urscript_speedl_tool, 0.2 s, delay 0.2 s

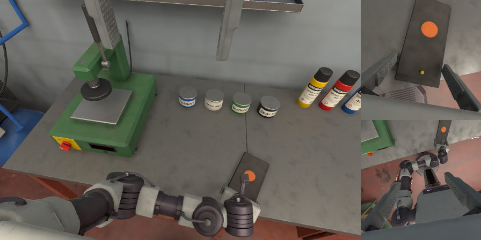R -15 98 180, 0 100 0, 98 0 -18, 104. L 214 711 216, 31 82 48, 84 0 -54, 104. Camera 1605, 0 79 62, 100 0 0

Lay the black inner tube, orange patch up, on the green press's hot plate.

speedl(in_tool([0.000, 0.000, 0.000, 0.00, 0.00, 0.00]), a=5) # right
rq_move(0) # right
speedl(in_tool([0.000, 0.000, 0.000, 0.00, 0.00, 0.00]), a=5) # left
rq_move(0) # left
